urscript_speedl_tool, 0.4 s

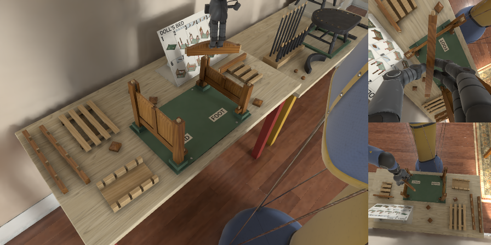R 137 590 933, 1 100 -2, 12 -2 -99, 12, tips 0 -17 176, 15 17 178, -15 17 178. Base. Camera 1694, 2 77 64, 100 -2 0

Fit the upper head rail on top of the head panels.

speedl(in_tool([-0.169, 0.168, -0.015, 0.02, -0.01, 0.53]), a=5)
rq_move(255)
set_thumb([0.000, 0.000, 0.000])
set_index([0.000, 0.000, 0.000])
set_middle([0.000, 0.000, 0.000])
set_base([0.000, 0.000, 0.000])
